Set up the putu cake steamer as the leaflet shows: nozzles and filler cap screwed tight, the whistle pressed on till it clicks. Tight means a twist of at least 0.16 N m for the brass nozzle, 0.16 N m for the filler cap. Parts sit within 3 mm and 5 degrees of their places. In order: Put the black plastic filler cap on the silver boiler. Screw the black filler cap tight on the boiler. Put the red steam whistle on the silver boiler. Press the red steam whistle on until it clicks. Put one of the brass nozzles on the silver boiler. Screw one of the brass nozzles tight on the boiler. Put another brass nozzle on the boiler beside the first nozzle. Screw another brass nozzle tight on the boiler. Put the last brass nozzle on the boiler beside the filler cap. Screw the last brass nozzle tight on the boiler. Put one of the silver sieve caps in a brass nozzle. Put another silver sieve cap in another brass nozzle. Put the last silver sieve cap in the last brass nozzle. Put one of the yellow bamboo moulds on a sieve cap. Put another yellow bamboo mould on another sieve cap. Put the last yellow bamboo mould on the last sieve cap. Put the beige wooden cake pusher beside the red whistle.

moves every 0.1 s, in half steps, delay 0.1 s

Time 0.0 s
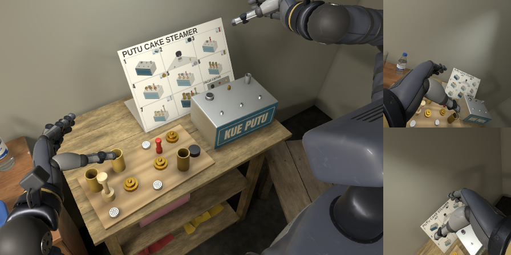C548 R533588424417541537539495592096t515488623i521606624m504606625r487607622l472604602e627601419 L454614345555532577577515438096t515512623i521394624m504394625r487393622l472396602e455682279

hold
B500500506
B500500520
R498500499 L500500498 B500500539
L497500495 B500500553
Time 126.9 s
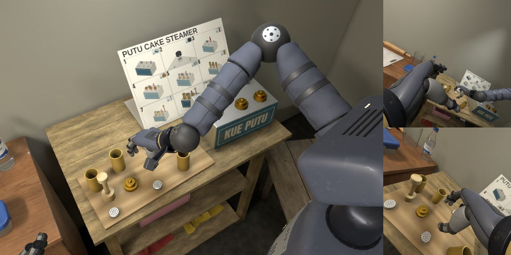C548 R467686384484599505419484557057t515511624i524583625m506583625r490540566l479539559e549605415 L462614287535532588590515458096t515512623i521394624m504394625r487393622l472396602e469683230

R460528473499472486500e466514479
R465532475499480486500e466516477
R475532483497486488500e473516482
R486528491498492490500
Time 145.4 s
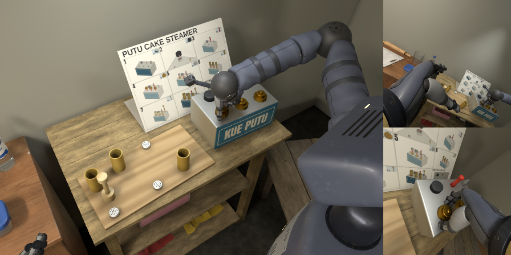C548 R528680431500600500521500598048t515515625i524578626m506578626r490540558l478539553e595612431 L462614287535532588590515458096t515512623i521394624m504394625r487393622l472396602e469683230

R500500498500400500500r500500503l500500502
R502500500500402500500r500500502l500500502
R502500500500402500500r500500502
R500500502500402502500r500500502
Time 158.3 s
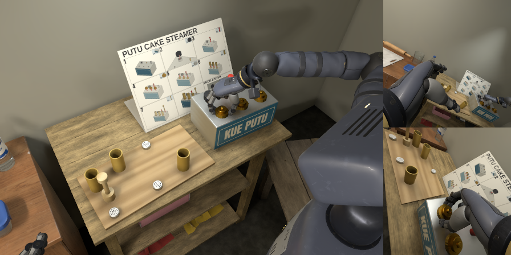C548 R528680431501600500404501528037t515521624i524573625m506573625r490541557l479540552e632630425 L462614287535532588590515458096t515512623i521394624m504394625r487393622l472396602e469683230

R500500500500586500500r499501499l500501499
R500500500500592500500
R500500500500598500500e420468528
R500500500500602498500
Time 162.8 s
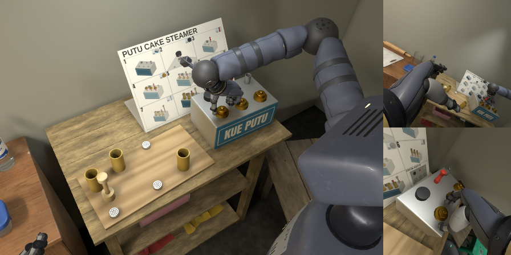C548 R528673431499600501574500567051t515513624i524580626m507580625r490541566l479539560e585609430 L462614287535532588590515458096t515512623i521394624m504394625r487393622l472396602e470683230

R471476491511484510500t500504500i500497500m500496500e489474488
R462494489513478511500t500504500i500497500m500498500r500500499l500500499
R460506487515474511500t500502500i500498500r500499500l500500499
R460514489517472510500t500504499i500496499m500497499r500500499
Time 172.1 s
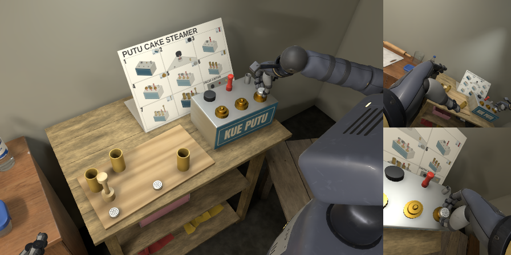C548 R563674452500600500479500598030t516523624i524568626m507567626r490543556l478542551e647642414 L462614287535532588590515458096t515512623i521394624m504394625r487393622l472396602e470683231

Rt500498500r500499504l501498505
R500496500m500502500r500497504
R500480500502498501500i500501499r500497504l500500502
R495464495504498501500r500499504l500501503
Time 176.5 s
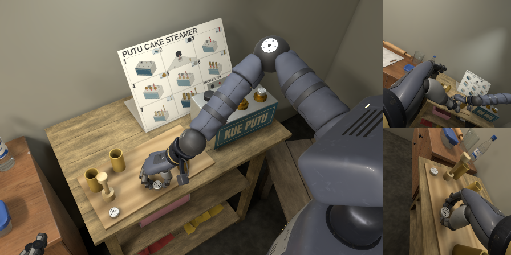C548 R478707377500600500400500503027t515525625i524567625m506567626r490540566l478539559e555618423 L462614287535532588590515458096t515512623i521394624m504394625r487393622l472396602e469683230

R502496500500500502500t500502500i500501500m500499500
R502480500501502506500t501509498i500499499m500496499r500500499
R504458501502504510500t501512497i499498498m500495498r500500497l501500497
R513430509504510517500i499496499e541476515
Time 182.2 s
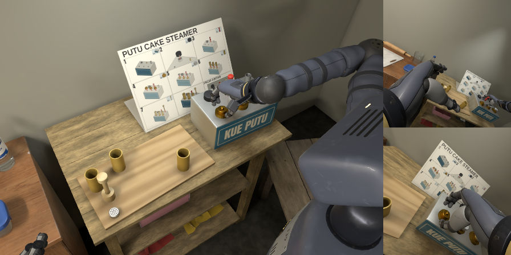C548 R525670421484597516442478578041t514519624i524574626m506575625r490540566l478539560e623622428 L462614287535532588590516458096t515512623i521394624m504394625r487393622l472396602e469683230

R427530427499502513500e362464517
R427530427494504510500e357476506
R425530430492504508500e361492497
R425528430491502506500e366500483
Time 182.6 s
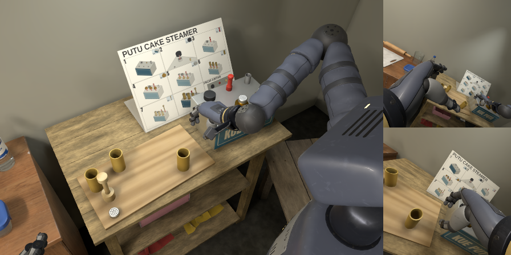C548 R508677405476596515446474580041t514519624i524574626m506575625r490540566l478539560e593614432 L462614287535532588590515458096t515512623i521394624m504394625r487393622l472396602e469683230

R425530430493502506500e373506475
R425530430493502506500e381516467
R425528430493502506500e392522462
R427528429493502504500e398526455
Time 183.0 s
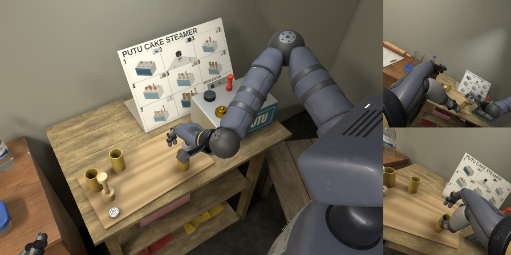C548 R491683389472596511448476582041t514519624i524574626m506575625r490540566l478539560e564616427 L462614287535532588590515458096t515512623i521394624m504394625r487393622l472396602e469683230

R427528429493502504500e408526452
R427530429492500502500e418528450
R425530430489500498500e425530446
R424530432490502494500e431530443
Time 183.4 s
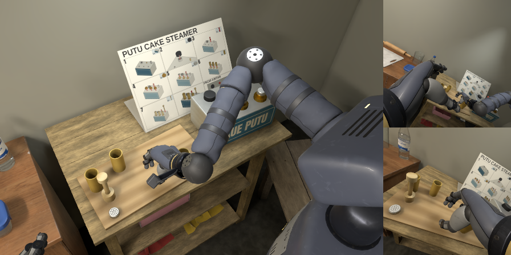C548 R474690373471596505449480584041t514519624i524574626m506575625r490540566l478539560e543622416 L462614287535532588590515458096t515512623i521394624m504394625r487393622l472396602e469683230

R426530434489502490500e435530437
R434532438491502490500e444528438
R444530448494502491500
R460526464496502491500
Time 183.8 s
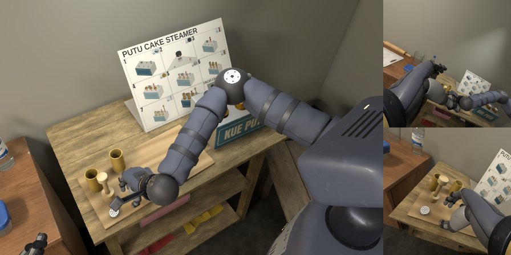C548 R459697359479598499450490586041t514519624i524574626m506575625r490540566l478539560e529629402 L461614287535532588590515458096t515512623i521394624m504394625r487393622l472396602e469683230

R476522479496500493500
R492512492497500497500
R500504498
hold
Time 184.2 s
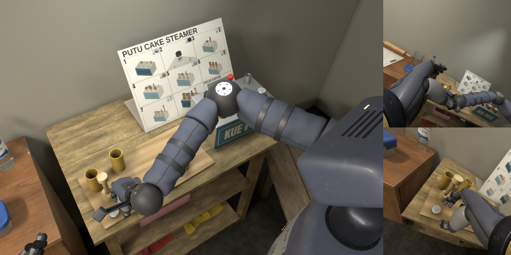C548 R455701355483599497450495587041t514519624i524574626m506575625r490540566l478539560e524633395 L462614287535532588590515458096t515512623i521394624m504394625r487393622l472396602e469683230

hold
R500514500
R500530500
R500528500
R500518500
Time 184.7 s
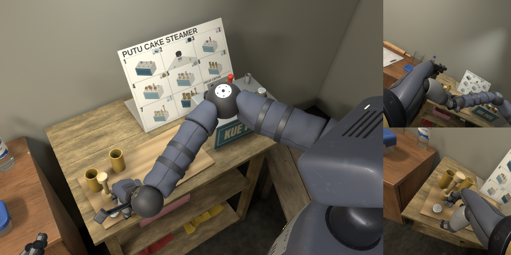C548 R455704355483598497450494587041t514519624i524574626m506575625r490540566l478539560e523635395 L462614287535532588590515458096t515512623i521394624m504394625r487393622l472396602e469683230

R500508492
R500502484
R497500480e496514491
R498500482e495524489
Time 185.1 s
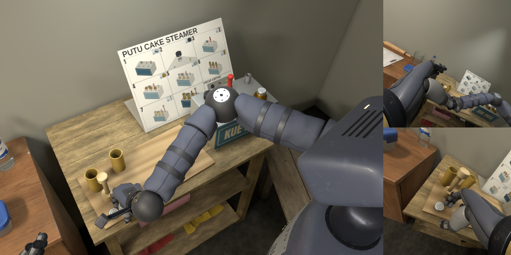C548 R454707353483598497450494587041t514519624i524574626m506575625r490540566l478539560e523637393 L462614287535532588590515458096t515512623i521394624m504394625r487393622l472396602e469683230

R501500485e499520494
R500498492e499520494
Re502520500
R500496502
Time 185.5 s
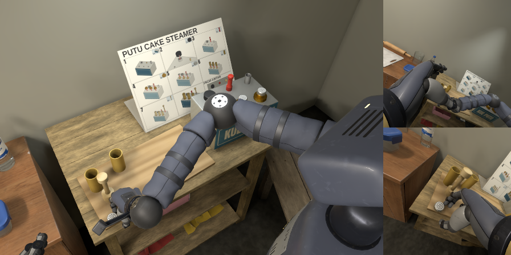C548 R454707350483598497450494587041t514519624i524574626m506575625r490540566l478539560e522642392 L462614287535532588590515458096t515512623i521394624m504394625r487393622l472396602e469683230

R501490504e506508509
R501482504e506508509
R500480502e503508503
R500482500e503506503
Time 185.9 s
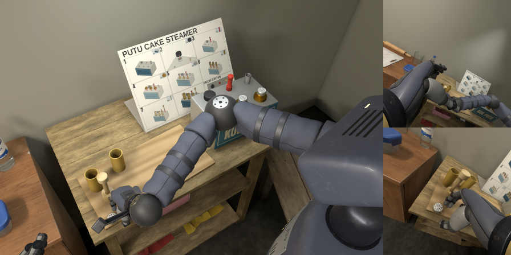C548 R454705350483598497450494587041t514519624i524574626m506575625r490540566l478539560e523644393 L462614287535532588590515458096t515512623i521394624m504394625r487393622l472396602e469683230

R500490500e503504503
hold
hold
hold
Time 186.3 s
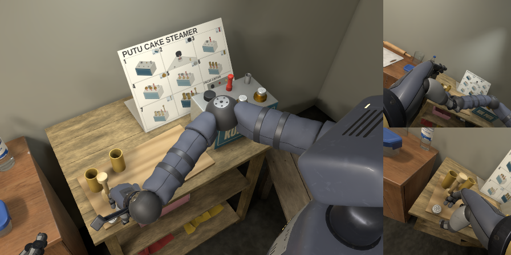C548 R454702350483598497450494587041t514519624i524574626m506575625r490540566l478539560e524645393 L462614287535532588590515458096t515512623i521394624m504394625r487393622l472396602e469683230

R500480500501494498500
R500458498503490495500
R496432499504486493500
R489414498504484493500
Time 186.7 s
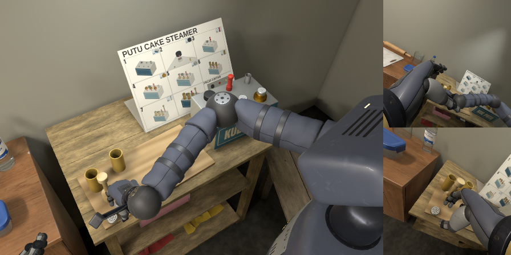C548 R454696350486599497446494584041t514519624i524574626m506575625r490540566l478539560e524642394 L462614287535532588590515458096t515512623i521394624m504394625r487393622l472396602e469683230

R478410495504482493500e495442495 Le500498500
R469430493502482491500e490450484
R474498494502482491500
R486568495502482493500e496548493
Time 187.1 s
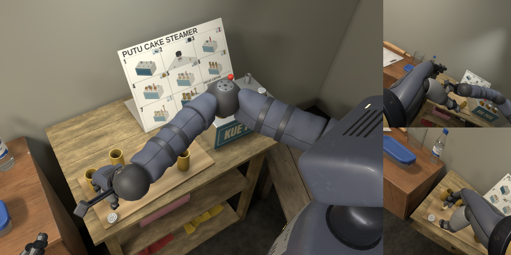C548 R449680349492600498435496576041t514519624i524574626m506575625r490540566l478539560e522631393 L462614287535532588590515458096t515512623i521394624m504394625r487393622l472396602e469683230

R494592499502482493500e502568500
R499582502502482493500e506568501
R500558502502486493500e508560500
R500536498501490496500
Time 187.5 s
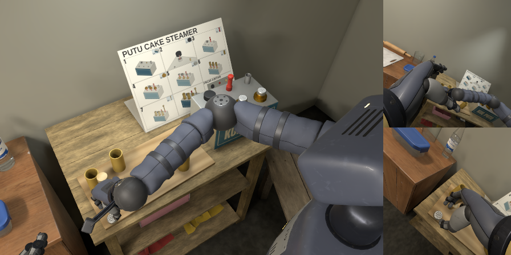C548 R448698349499600500425499566041t514519624i524574626m506575625r490540566l478539560e523643392 L462614287535532588590515458096t515512623i521394624m504394625r487393622l472396602e469683231

R500520498500494498500
hold
hold
hold
R502514500
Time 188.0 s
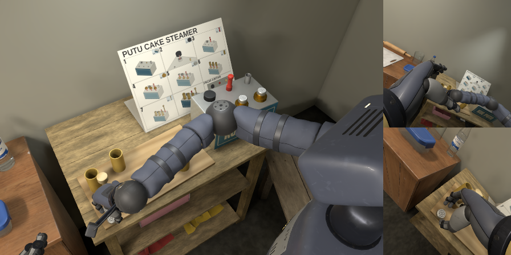C548 R448701349500600500422500563041t514519624i524574626m506575625r490540566l478539560e523648392 L462614287535532588590515458096t515512623i521394624m504394625r487393622l472396602e470683231

R502530500t501504500i500495500m500496500
R500528500t501505500
R500518500500498500500i500494500m500495500
Rt500504500i500494500m500495500
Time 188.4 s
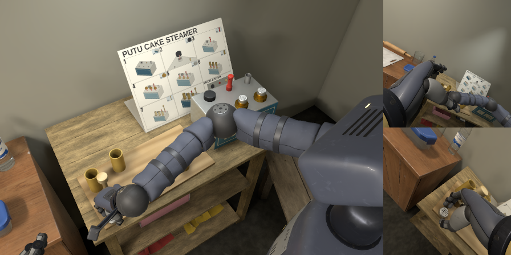C548 R448706349500600500423500563035t515521624i524571626m506572625r490540566l478539560e524650392 L462614287535532588590515458096t515512623i521394624m504394625r487393622l472396602e470683231

Rt500504500i500494500e502510500
R500500500i500494500m500495500
Rt500499500i500499500m500495500
hold
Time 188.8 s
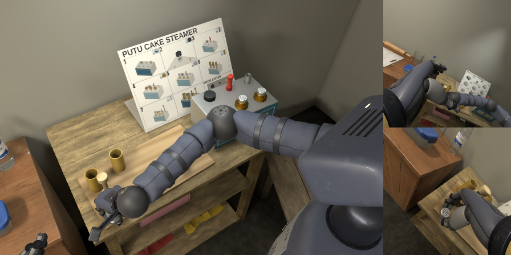C548 R448707349500600500422500563026t515525624i524565626m506567625r490540566l478539560e524652392 L462614287535532588590515458096t515512623i521394624m504394625r487393622l472396602e469683230

Rt501508498i499495498m500499499r500500499l500500499
R500496500t501517496i499492498m500497498r500500497l501500497
R500480500501500504500t501512498i499495499m500499499
R502458501500500510500t501511498i499494499m500496499r500500497
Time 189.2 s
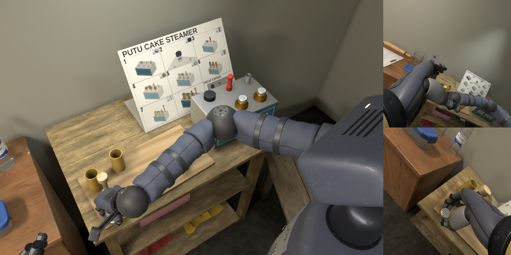C548 R448707349500600500422500563024t515525624i524564625m506566625r490540565l478539559e524652392 L462614287535532588590515458096t515512623i521394624m504394625r487393622l472396602e469683230

R507430502500504518500t501512497i499492498m500494498r500500497l501500497
R512408505499506523500t501513497
R523402519500508525500t501515496i498490497m500493497r500500497e521462542
R538410536500508525500t502517496i498490497m500492497r500500497l500500498e531464552
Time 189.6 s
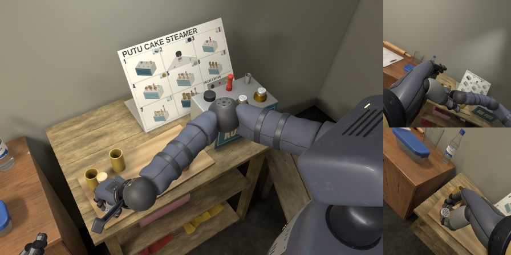C548 R449692349488599500424490564024t515526624i524564626m506566625r490540561l479539555e526647396 L462614287535532588590515458096t515512623i521394624m504394625r487393622l472396602e469683230

R554428555500508525500t502519495i498489497m500491497l500500498e549478564
R567448566501510522500t502520494i498488496r500501497l500501498e560486570
R573468573503510512500e565488566
R574478577504510501500l500501499e568488562
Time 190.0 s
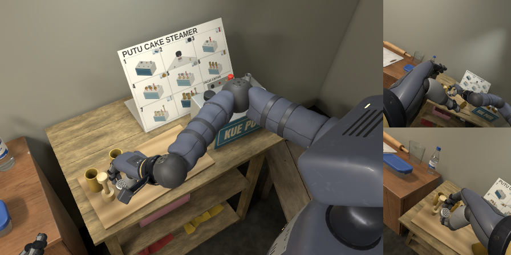C548 R459676360469595502432476569023t515526624i524563626m507566625r491540558l479539553e536642410 L462614287535532588590515458096t515512623i521394624m504394625r487393622l472396602e469683231

R574486577503510497500r499501499l500501499e574492558
R575492579503510497500e579492553
R575494579503510495500e584492550
R577492578505510495500t503520494r500502499l500501499e589490546
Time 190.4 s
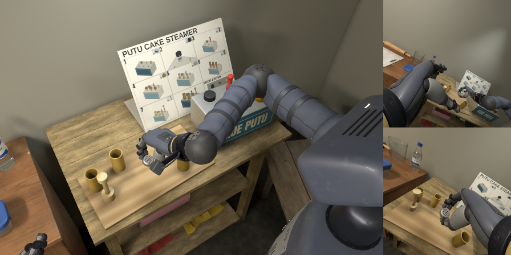C548 R476672377468595507437474573023t515526624i524563626m507566625r490541557l479541552e552639423 L461614287535532588590515458096t515512623i521394624m504394625r487393622l472396602e470683231

R576492576505510495500e594490541
R574492577505510495500e596488532
R574490577505510495500e604488528
R575490579503510495500e607488517
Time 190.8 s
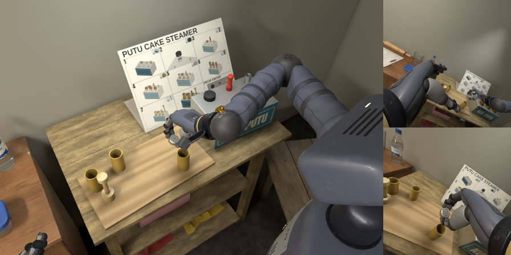C548 R493670395472595512442473577023t515526624i524563626m507566625r490543556l478542551e573637431 L462614287535532588590515458096t515512623i521394624m504394625r487393622l472396602e470683231

R572490577500510490500
R573492579498508484500
R573492579493508481500
R570494578489510480500
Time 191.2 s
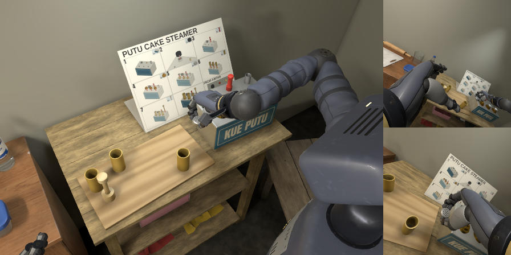C548 R510668412480597514446477581023t515526624i524563626m507566625r490543556l478542551e597635434 L462614287535532588590515458096t515512623i521394624m504394625r487393622l472396602e470683231

R564498571488510482500
R554500563488508482500
R538506546488506484500
R524512529489504488500
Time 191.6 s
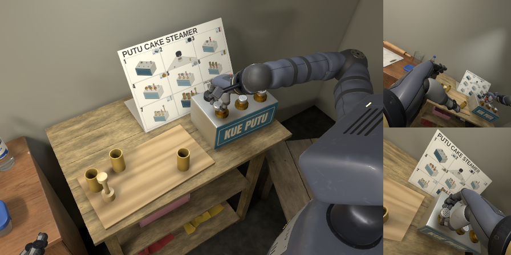C548 R525668428495600506449493586023t515526624i524563626m507566625r490543556l478542551e615633431 L462614287535532588590515458096t515512623i521394624m504394625r487393622l472396602e470683231

R512508514492502494500
hold
R500500500
hold
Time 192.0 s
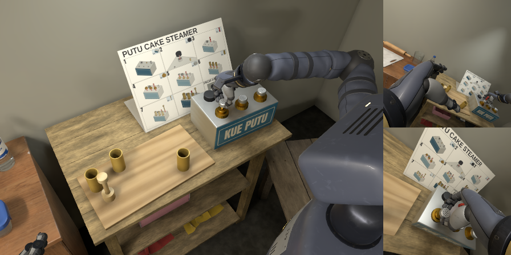C548 R528669431500600500451500587023t515526624i524563626m507566625r490543556l478542551e618633430 L462614287535532588590515458096t515512623i521394624m504394625r487393622l472396602e470683231

hold
R498504500
R498510499
R500512498
R500510500
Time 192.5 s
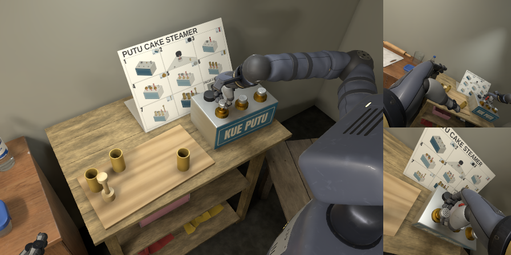C548 R528671431500600500451500587023t515526624i524563626m507566625r490543556l478542551e618633430 L462614287535532588590515458096t515512623i521394624m504394625r487393622l472396602e470683231

R500510500
R500510500
R502510500t504520494m499491496
R502510500
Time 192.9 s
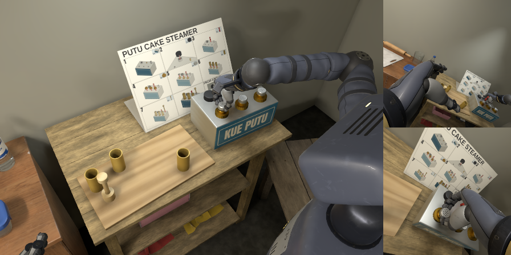C548 R528673431500600500451500587023t515526624i524563626m507566625r490543556l478542551e618634430 L462614287535532588590515458096t515512623i521394624m504394625r487393622l472396602e470683231

R500506500
hold
hold
R500500500t501510498i499494499m500496499
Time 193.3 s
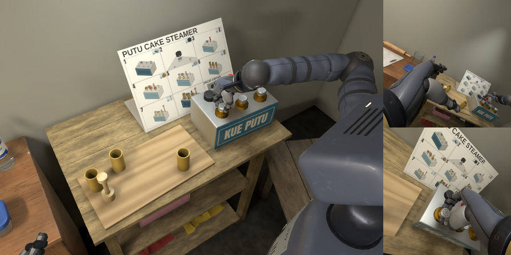C548 R528674431500600500451500587023t516526624i524563626m506565624r490543556l478542551e618634430 L462614287535532588590515458096t515512623i521394624m504394625r487393622l472396602e470683231

R500498500t499500500i500499500m500499500
Rt500499500i500501500m500502500
Rt500498500i500503500m500503500
Rt500497500i500504500m500504500
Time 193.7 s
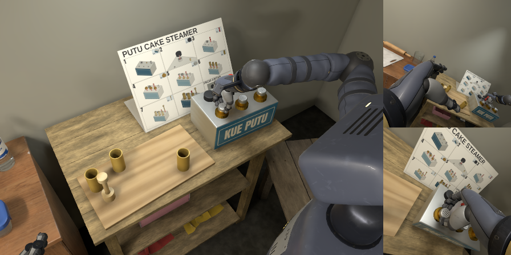C548 R528674431500600500451500587026t516524625i524565626m506567625r490543556l478542551e618634430 L462614287535532588590515458096t515512623i521394624m504394625r487393622l472396602e470683231

Rt500494500i500510500m500506500r500499502l500499501
Rt500496500i500508499r500497503l501497503
Rr500499505l500499504
R500498500t499499500i500503500m500503501r500499503l500499503
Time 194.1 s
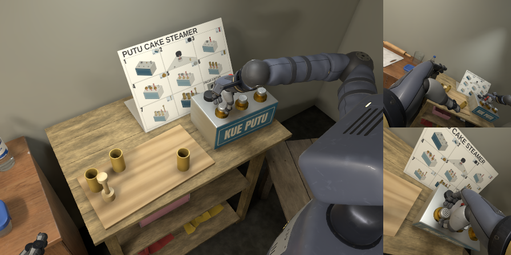C548 R528674431500600500451500587038t516519625i524573625m506573625r490541558l478540553e618634430 L462614287535532588590515458096t515512623i521394624m504394625r487393622l472396602e470683231

R500484500502500501500t499492500i500508500m500509500r500501505l500499506
R499470496505498503500r500499505
R490474484509494510500r500499505
R481488472514488515500
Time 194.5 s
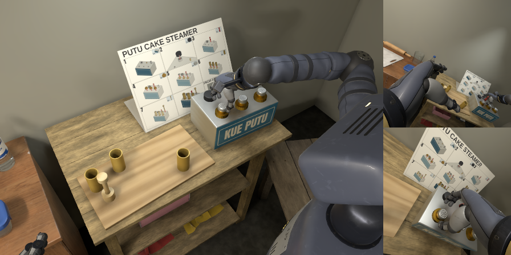C548 R527670431498600503450497586053t515513625i524581625m506581625r490541564l478539559e618633430 L462614287535532588590515458096t515512623i521394624m504394625r487393622l472396602e470683231

R477500466518480516500
R475506465520476516500e506500499 Le498500500
R475508467520476514500
R475508467517476512500
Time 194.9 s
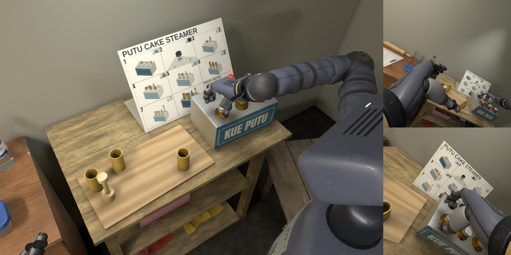C548 R522670424485598515439479576055t515512625i524582625m506582625r490540566l478539559e619634430 L462614287535532588590515458096t515512623i521394624m504394625r487393622l472396602e470683231

R475510467510474506500
R476510469504474501500
R474512471504476499500
R474512469503476497500
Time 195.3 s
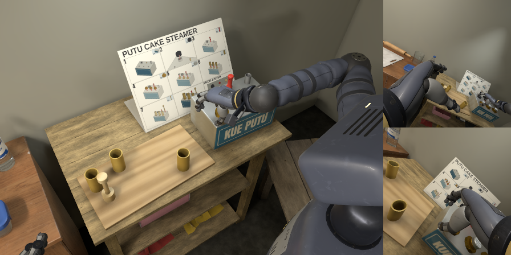C548 R516672417478596519426471561055t515512625i524582625m506582625r490540566l478539559e617635431 L462614287535532588590515458096t515512623i521394624m504394625r487393622l472396602e469683231

R474512469501474498500
R474512471501474498500
R476512471504476499500
R476512471504476499500
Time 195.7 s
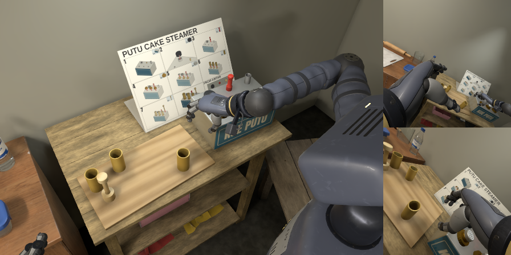C548 R510675410477596517415472545055t515512625i524582625m506582625r490540566l478539559e613637432 L462614287535532588590515458096t515512623i521394624m504394625r487393622l472396602e469683231

R474512471501476498500
R474512471501476498500
R474514471501474498500
R474516471501474498500e474498502
